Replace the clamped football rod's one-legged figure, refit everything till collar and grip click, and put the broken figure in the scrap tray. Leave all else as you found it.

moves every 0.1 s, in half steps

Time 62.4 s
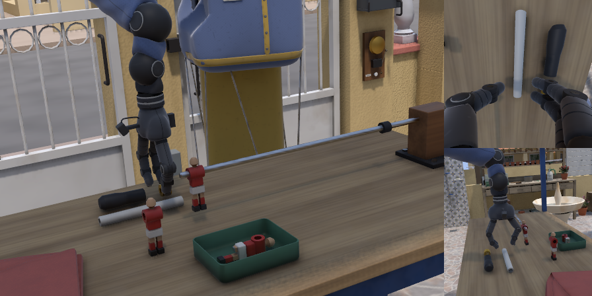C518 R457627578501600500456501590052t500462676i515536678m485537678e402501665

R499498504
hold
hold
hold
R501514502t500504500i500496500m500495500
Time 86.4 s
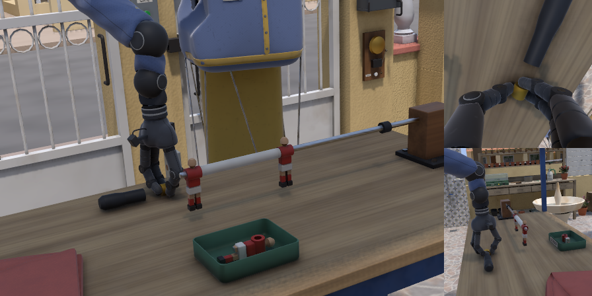C518 R457639599503600498431504572013t500481676i515509674m485524678e388503672

R502506500
R501496502i500501500m500479492
hold
Rm500476491
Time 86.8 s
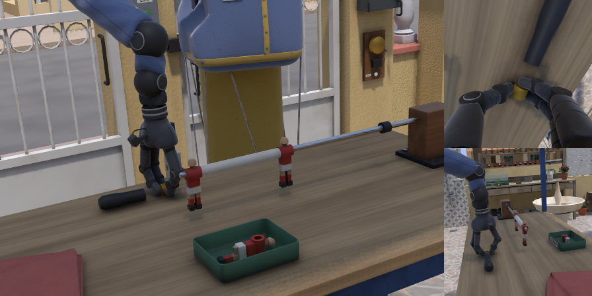C518 R457639599503600498431504572013t500481676i515510674m485524677e388503672

hold
R501496502
hold
Rt500508497m500488496
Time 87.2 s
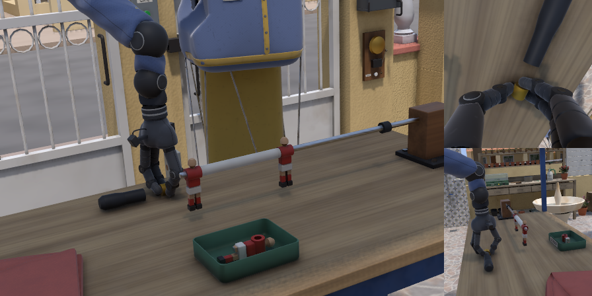C518 R457639599503600498431504572014t500481676i515510674m485524677e388503672

R502496500t500501500m500499500
R502494500t500498500i500502500m500501500
Rt500497500i500503500m500502500
Rt500496500i500505501m500503500
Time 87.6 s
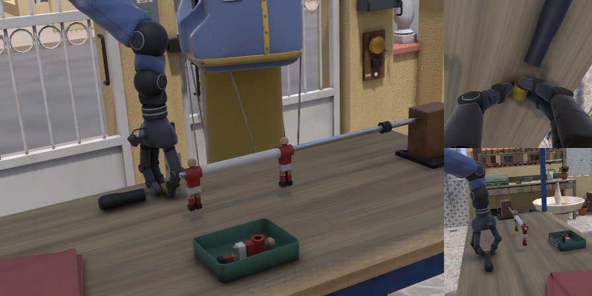C518 R457639599503600498431504572019t500478676i515512674m485527678e388503672

Rt500491500i500513502m500507500
R501488502500504500500t500483500i500522503m500516500
R501470504500508500500t500483500i500522503m500514500
R501456506500514500500i500517502m500507500
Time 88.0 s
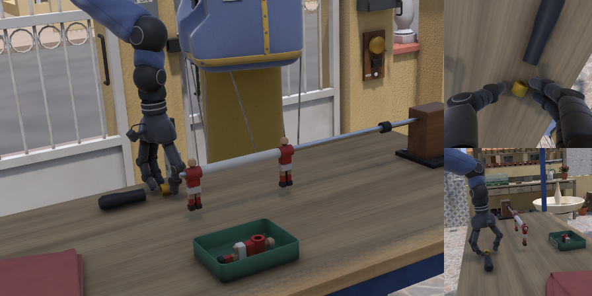C518 R457635599503600497434504575053t500462676i515533677m485540678e387502673

R500456508500522502500
R500462508500524502500
R502470509500524500500i500502500
R500480508502522500500
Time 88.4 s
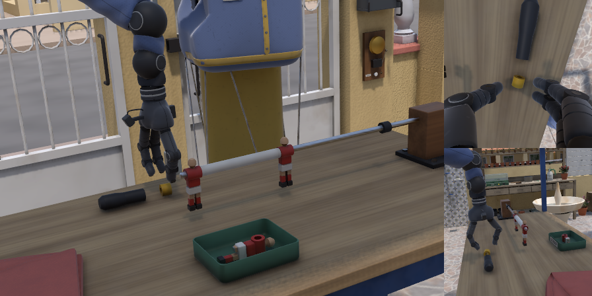C518 R456628601502600497449504586059t500459676i515539678m485540678e384499675

R501486506501516502500
R503490505500510502500
R503494505500504500500
hold
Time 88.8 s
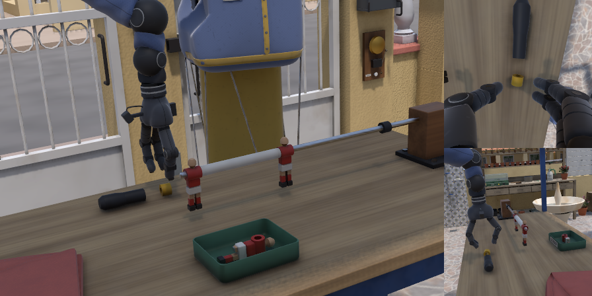C518 R456626601502600497455504589059t500459676i515540678m485540678e384499675

hold
hold
hold
R502514500500504500500t500505500i500495500m500495500
R502532500500510500500
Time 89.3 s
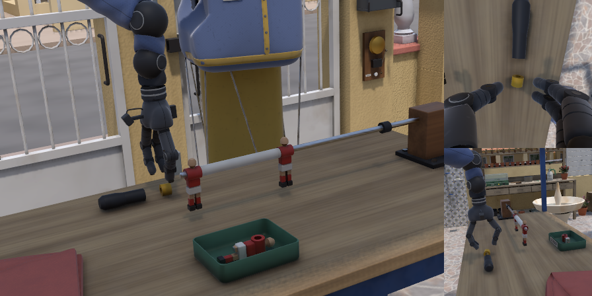C518 R456629601502600497457503590055t500461676i515538678m485538678e384500675

R502542500500512500500m500495500e511528488
R502544499500512500500t500501500i500499500m500499500e513524489
R502536499498510500500t500506499i500496499m500495499e511524490
R502522500498506501500t500502500i500498500m500498500e503522495
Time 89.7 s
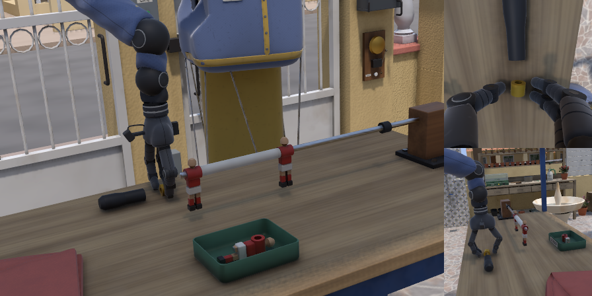C518 R457638600501600497464503593046t500465676i515534677m485534678e386505673

R501506502t500506499i500495499m500495499
R501502502500502500500t500499500i500501500m500500501
Rt500499501i500500501
Rt500498501i500501501m500501501
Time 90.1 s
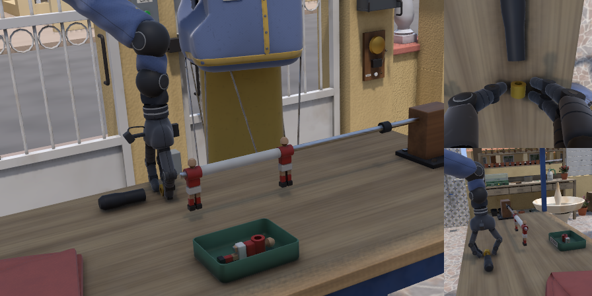C518 R457639600501600497465503594044t500466676i515533677m485532678e386506673

hold
Rm500501500
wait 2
R503496503500498500500t500509500i500492500m500492500
R503496503500496500500t500512500i500488500m500488500
R501496502t500512500i500488500m500488500
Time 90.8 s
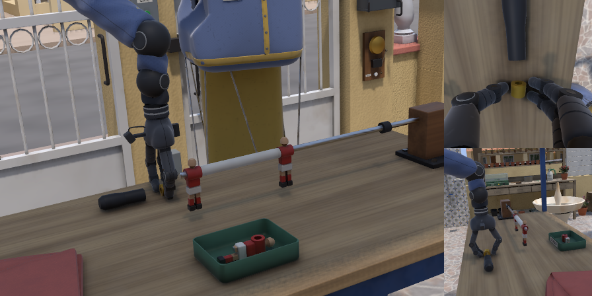C518 R457639600501600497464503593033t500472677i515527678m485527678e387506672

Rt500501500i500499500m500499500
Rt500506498i500497499m500496499
Rt500513494i500491496m500491496
Rt500520492i500485495m500485495
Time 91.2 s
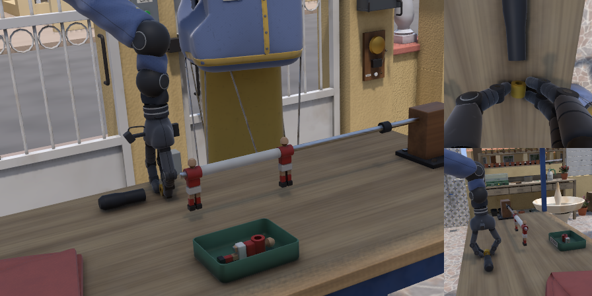C518 R457639600501600497464503593024t500477676i515524678m485523678e387505673

R501492502t500518493m500485495
R502472499498500500500m500485495
R504452493496500499500
R503444476495498497500
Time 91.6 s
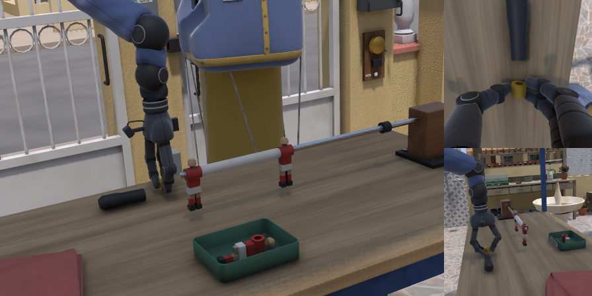C518 R457635599502600496464504593023t500478676i515523677m485523678e386503674

R504448458491496496500
R505454435487496495500
R508462422483496494500e509492496
R510462414481496492500e512492494
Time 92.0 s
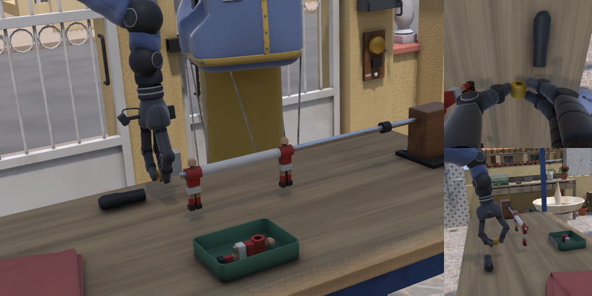C518 R458624585506599487461514591023t500478676i515523677m485523678e386500674

R508460412481496492500e510500494
R508460412479494491500
R512462414479494491500
R522470425481496492500
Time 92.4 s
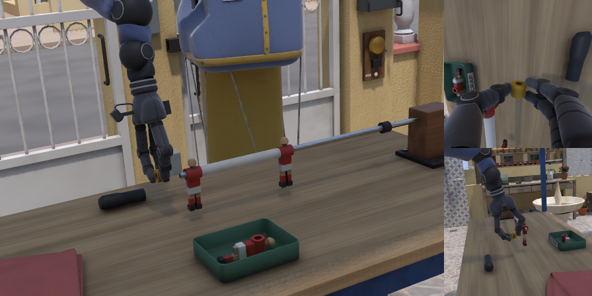C518 R459617568512596476459527587023t500478676i515523677m485523678e388499673

R531480437485496494500
R531488456488498497500
R526494475492498498500
R514496491494500499500
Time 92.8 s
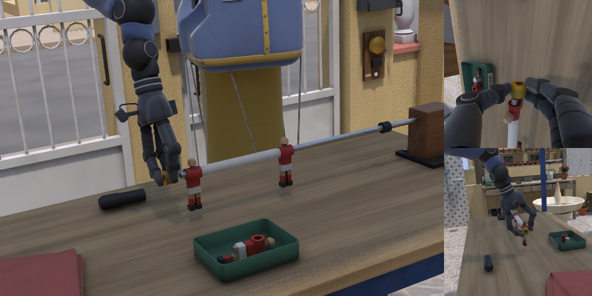C518 R465614555516593468458536583023t500478676i515523677m485523678e393501670

hold
hold
hold
hold
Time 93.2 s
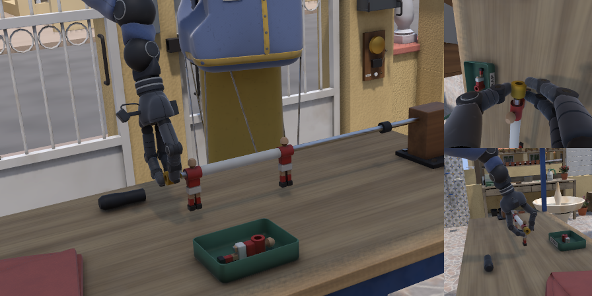C518 R466614554517593466458538583023t500478676i515523677m485523678e392501670

R504498501500498500500
R506498501500496500500
R508498502
R509498504
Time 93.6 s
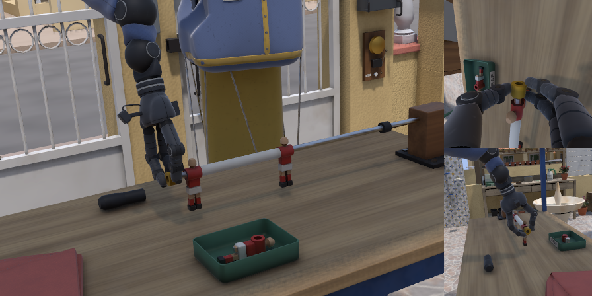C518 R467614554517593467457538582023t500478676i515523677m485523678e393501670

R511496507
R511496507
R511496507
R510496509
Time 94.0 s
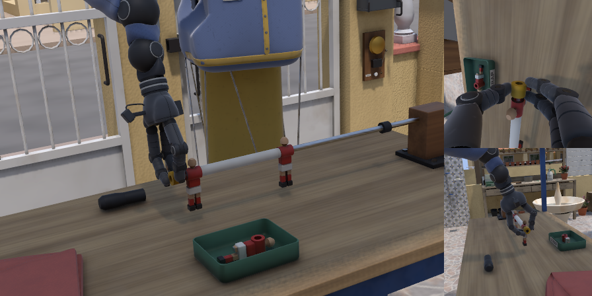C518 R468614555517593466457538582023t500478676i515523678m485523678e393501669

R511498507
hold
hold
hold
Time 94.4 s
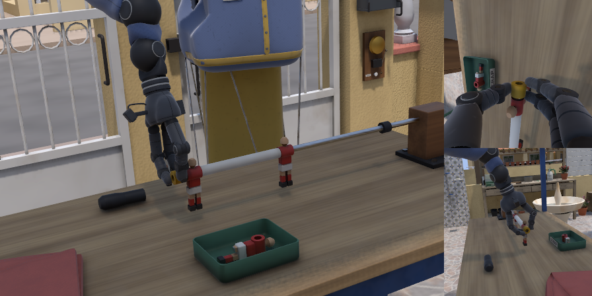C518 R469614555517593467457538582023t500478676i515523678m485523678e393501669

R524498514t500527488i500477491m500476490e512498494
R547498525t500537480i500469486m500468485
R573496538t500538479i500468486m500468485
R586496545t500538479m500467485
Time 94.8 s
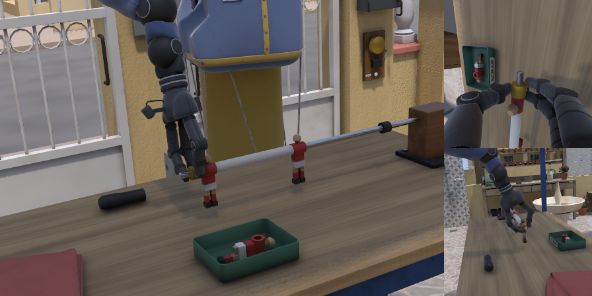C518 R481614561517593466457538582021t500479675i515522677m485522677e396500668

R590498547
R590498547502498500500
R592496548e548496478
R592498548502500500500
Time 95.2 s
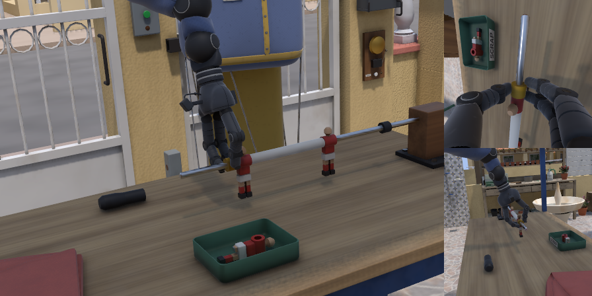C518 R498614570517593467456537582021t500479675i515522677m485522677e404499664

R590498547
R588496547
R590496547502500500500
R586498545e560500479
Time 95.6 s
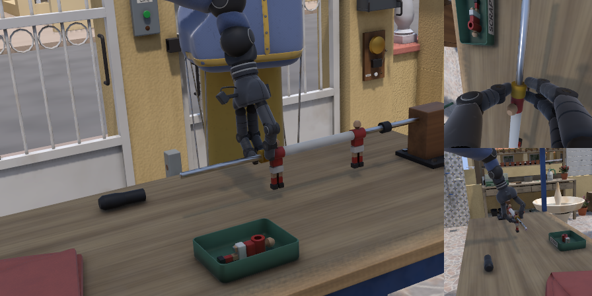C518 R520614581517593468456536582021t500479675i515522677m485522677e415499660

R571498537
R553496529
R535496518
R522498513
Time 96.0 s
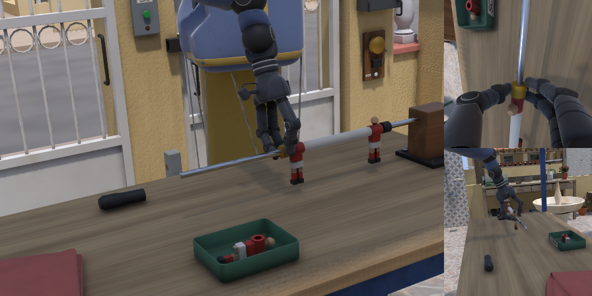C518 R530614586517593468456536582021t500479675i515522677m485522677e423498658

R520498511
R522496511
R522496511
Rt500539478m500469486
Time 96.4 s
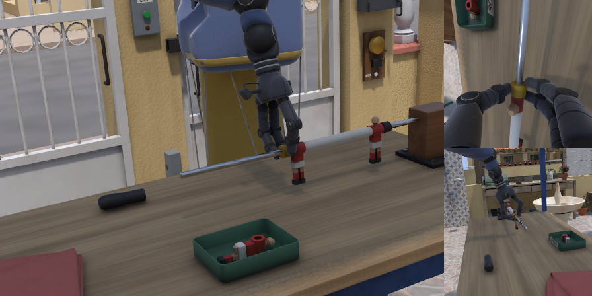C518 R530614586516593468457536583021t500479675i515522677m485522677e424498657

hold
hold
R524496514
R529496517
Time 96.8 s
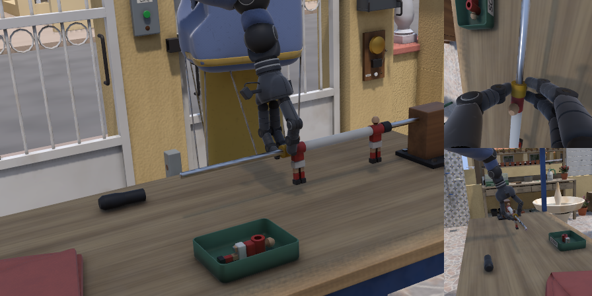C518 R531614586516593468457536583021t500479675i515523677m485522677e425498657

hold
hold
hold
R509498506
